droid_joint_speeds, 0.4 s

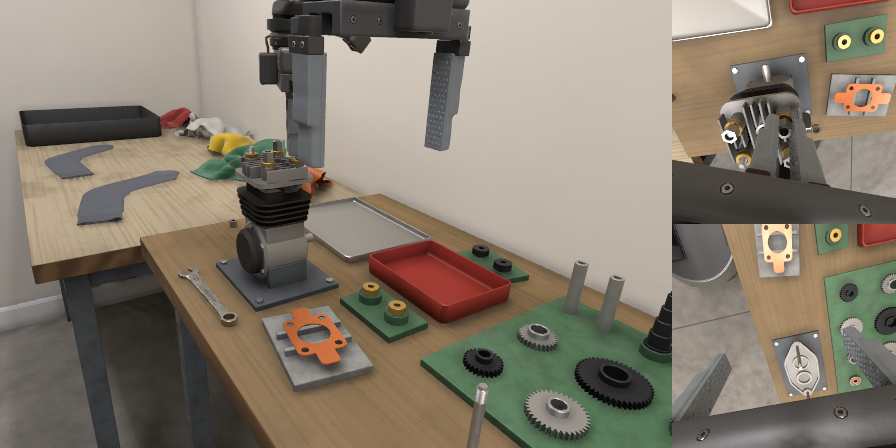R joints 132 41 -128 124 -66 21 -106, 442 -298 266, 0 0 -100, 100 6 0, 110. L joints 110 -6 -109 87 -70 21 -16, 497 -30 204, 0 0 -100, -32 -95 0, 12. Torso joints 767. Base. Camera 235 -590 339, 47 80 -37, 87 -49 3

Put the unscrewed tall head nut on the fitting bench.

[-0.01, 0.00, 0.00, 0.00, 0.01, -0.01, 0.00, 0.00, -0.01, 0.00, -0.01, 0.00, 0.01, 0.00, 2.10, 1.00, 0.005, 0.000, 0.000, 0.000]
